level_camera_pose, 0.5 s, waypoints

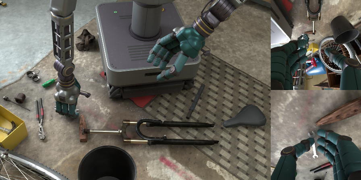R -268 1369 993, 0 100 0, -27 0 -96, 8, tips 0 -20 232, 37 17 235, 0 17 234, -37 17 235. L 169 900 888, -56 81 -14, 9 -11 -99, 70, tips 0 50 232, 37 -48 235, 0 -48 235, -37 -47 234. Camera 1402, 5 76 65, 100 -7 0
R433842498500600500473500404008t500500500i500500500m500500500r500500500 L542725472444581486509489401070t500500500i500500500m500500500r500500500

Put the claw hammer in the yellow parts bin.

R432822499500600500473500404064t500469500i500531500m500531501r500530500
